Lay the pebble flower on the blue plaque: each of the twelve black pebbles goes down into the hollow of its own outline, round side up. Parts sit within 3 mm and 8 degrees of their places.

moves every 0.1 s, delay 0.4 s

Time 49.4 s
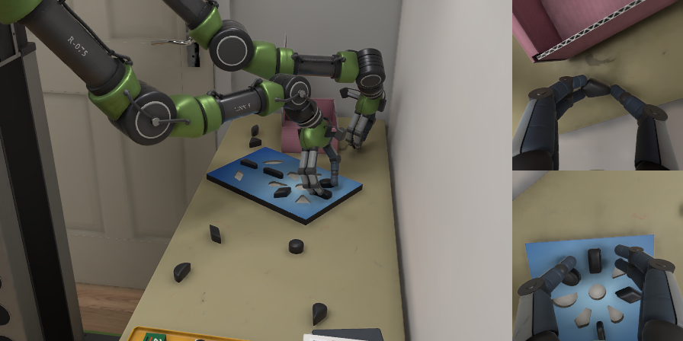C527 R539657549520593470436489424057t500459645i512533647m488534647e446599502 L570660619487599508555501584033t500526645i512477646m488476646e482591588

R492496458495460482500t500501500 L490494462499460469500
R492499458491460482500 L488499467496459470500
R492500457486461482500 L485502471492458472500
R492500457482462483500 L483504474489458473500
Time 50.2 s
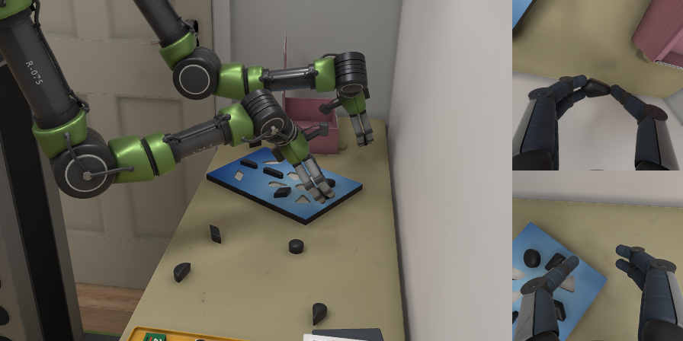C527 R536650526561579495507488401053t500464645i512534647m488534647e423612479 L566651597535592518474491596033t500526645i512477646m488476646e465603577

R493500457467470492500 L478505486477459480500
R493500457466471494500 L477505487475460481500
R493500456465472498500 L476504488473460483500
R494499456464473500500 L475503488472460484500
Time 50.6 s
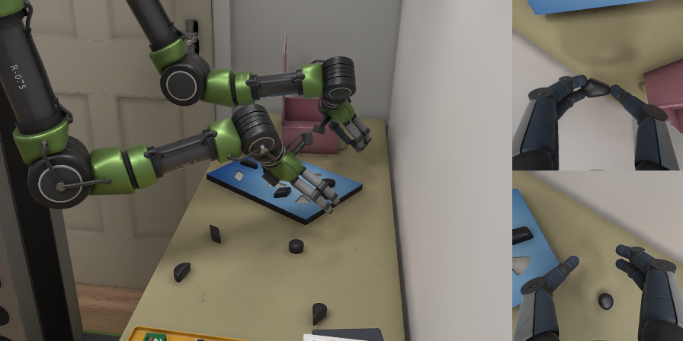C527 R534650512574567499537458417053t500464645i512534647m488534647e417613475 L561653591550584521435520574033t500526645i512477646m488476646e458606576

R494499457463474503500 L475502489471460486500
R494499458463474505500 L475502489470460487500
R494498458464474509500 L475500489469460489500
R495498458465474512500 L474499489469460491500
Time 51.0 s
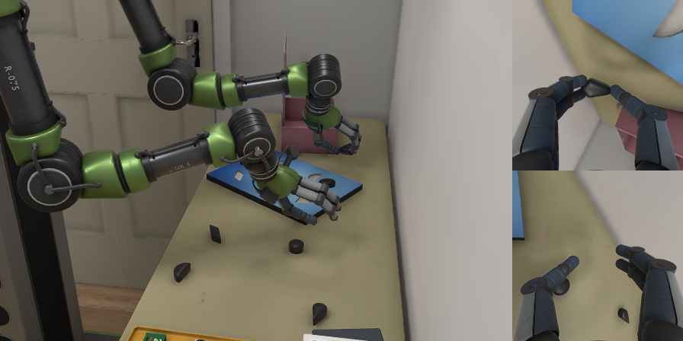C527 R532650498577563499556431454053t500464645i512534647m488534647e415613473 L554654587557579521419550530033t500526645i512477646m488476646e450609578

R495498458467473514500 L473498489469460493500
R495499459468473517500 L473498489469460494500
R495498460471472519500 L473497489469459496500
R495498461473471521500 L473497489470459498500
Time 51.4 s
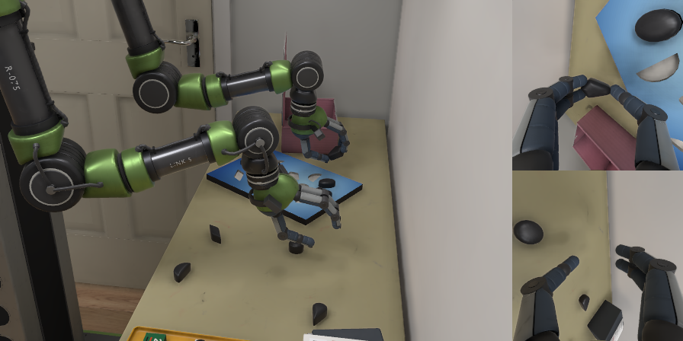C527 R531650485574567495568426501053t500464645i512534647m488534647e417613474 L546655583559578521425562476033t500526645i512477646m488476646e441612580

R496498461476470523500 L474496489471458501500
R496498461479469525500 L474496489472458504500
R497498462483468527500 L475495490473457507500
R496500463486468527500 L476495491475458511500
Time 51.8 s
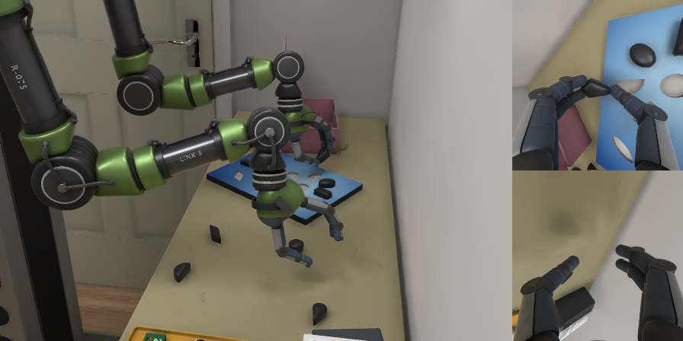C527 R529650472562578493572447545053t500464645i512534647m488534647e423612474 L538654580554582519450549429033t500526645i512477646m488476646e431614581

R496507466490469526500 L478495492478460514500
R497515470494472524500 L480498493481464515500
R497521477497478519500 L484506495486471515500
R498524484498485513500 L488513497490478512500
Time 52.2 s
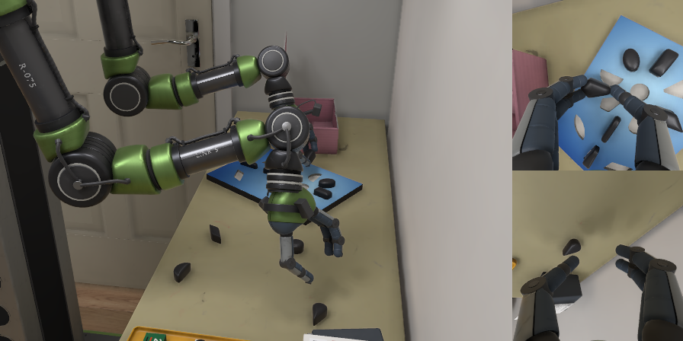C527 R528650460540591493561479576053t500464645i512534647m488534647e431610473 L530653577540590516489522403033t500526645i512477646m488476646e424614581

R498521491499491507500 L492516498494486509500
R498516496 L495514499497492505500
R499509499
R499504500 L499504500
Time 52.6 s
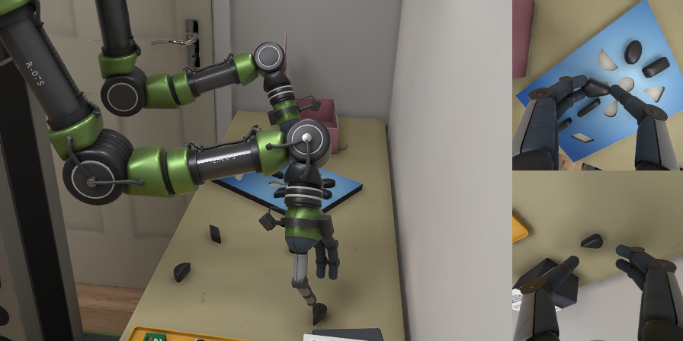C527 R527656452520598496541495591053t500464645i512534647m488534647e437608471 L524654575521597510521505402033t500526645i512477646m488476646e424614581

L499501500
hold
hold
hold
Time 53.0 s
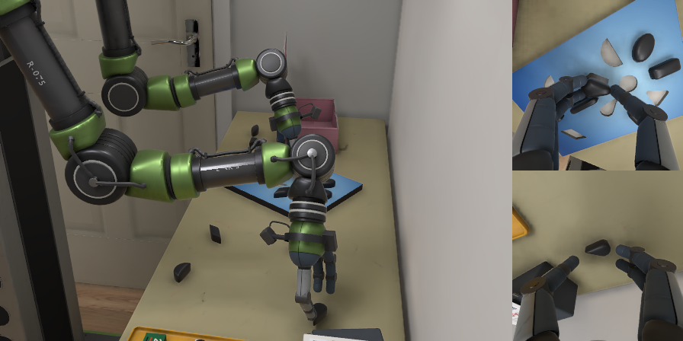C527 R527660451517598497538497592053t500464645i512534647m488534647e437608471 L523658574515598508528504404033t500526645i512477646m488476646e424614581

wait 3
L500499501
hold
R500499501
hold
hold
R499500500
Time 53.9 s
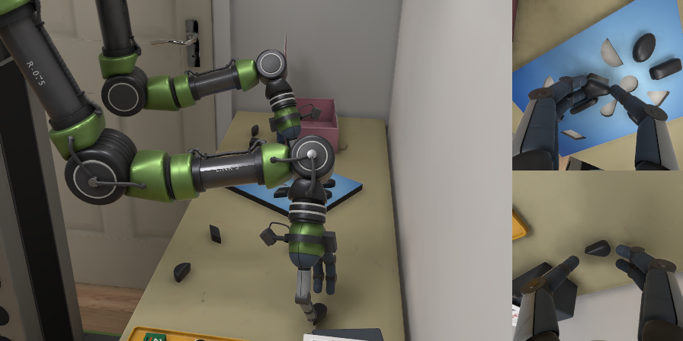C527 R527661451518598497538496592053t500464645i512534647m488534647e437608471 L523658575516598509528504404033t500526645i512477646m488476646e424614581

hold
L499500500
R499501499 L499503501500498500500
R499504499 L500507501500497500500
R499507499 L500509501500497500500
R499510499m500499500 L500510501
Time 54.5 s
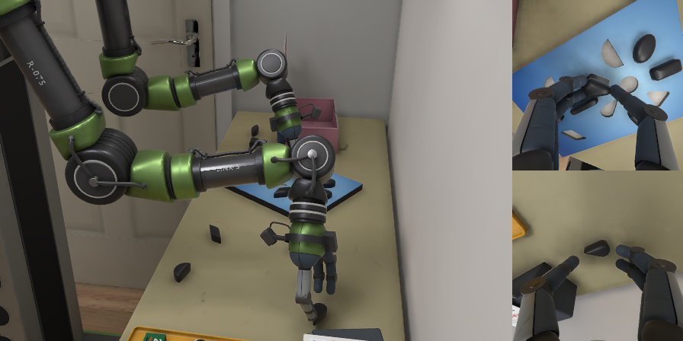C527 R527661451518598497538496592053t500464645i512534647m488534647e438608471 L523658575516598509528504404033t500526645i512477646m488476646e424614581

R499511500t500504499i500497499m500497499 L499508500
R499511500t500503500i500497500m500496500 L499506500500499499500
R499509500t500510500i500495500m500495500 L499505500
R499506500t500504500i500496500m500495500 L499504500t500494498i500504499m500505499
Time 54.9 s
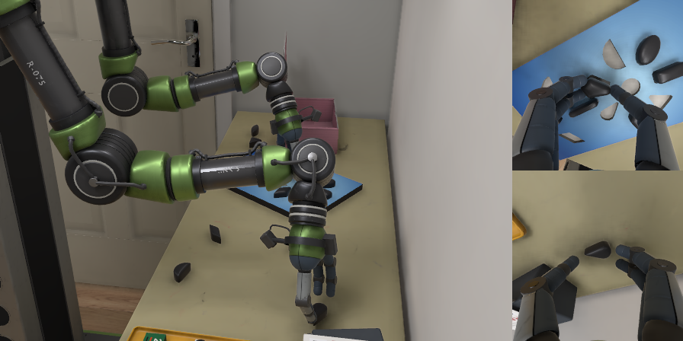C527 R527663451517598497538496592053t500464645i512534647m488534647e437608471 L524661575515598509530504405033t500526645i512477646m488476646e424614581

Rt500504500i500495500m500495500 Lt500498500i500501500m500502500
Rt500505500i500495500m500495500 Lt500501500i500499500m500499500
Rt500504500m500495500 Lt500502500i500498500m500498500
Rt500499500i500500501m500499500 Lt500504500i500497500m500496500
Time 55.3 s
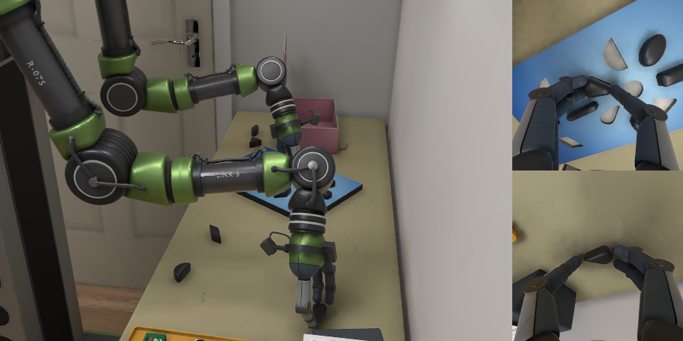C527 R527666451518598497538496592041t500471645i512530646m488529647e437608471 L524663575516598509531504405033t500526645i512477646m488476646e423614581

R500500500t500503499i500498499m500497499 Lt500505500i500496500m500495500
Rt500506498i500495498m500495498 Lt500506500i500494500m500494500
Ri500495499 Lt500506500m500495500
Ri500497499m500496499 Li500497500m500496500
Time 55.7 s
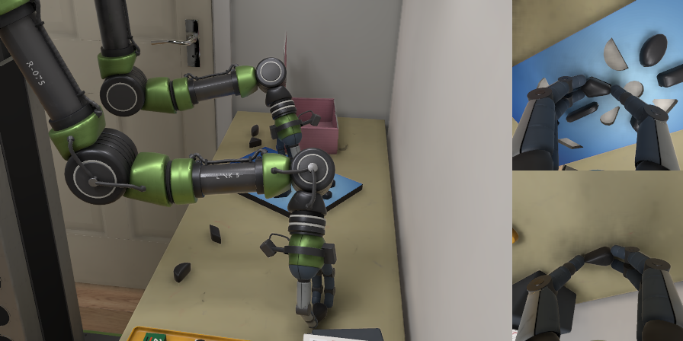C527 R527666451518598497538496592038t500472646i512527647m488527647e438608471 L524663575516598509531504405036t500528645i512474647m488474646e423614581

Rt500505499 Lt500504501m500499500
R499498500i500496499 L499499500t500498501i500505500m500504500
R499492500 L499493500t500496500
R499483502500499501500 L497485500t500495500i500506500m500505500
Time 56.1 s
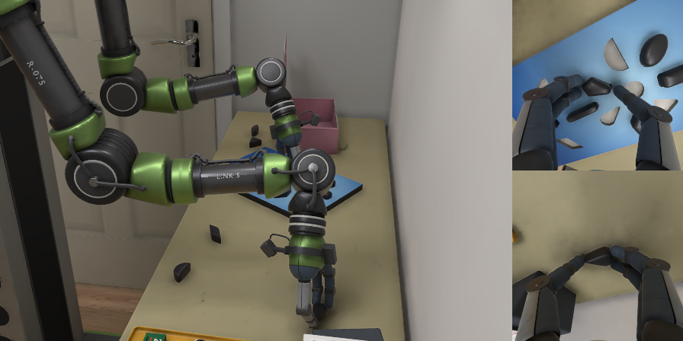C527 R527666451518598497538496592036t500473645i512527646m488526646e438608471 L524663575516598509531504405047t500533645i512469647m488468646e423614581

R498472509500496500500m500495499 L490473502501499501500t500495500m500505500
R497464519499492500500t500506499 L481464504501498501500t500495500
R494464536499484500500 L470457509501496501500t500497500i500503500m500502500
R492469552499477500500 L461453514501494502500t500494498i500505498m500504499
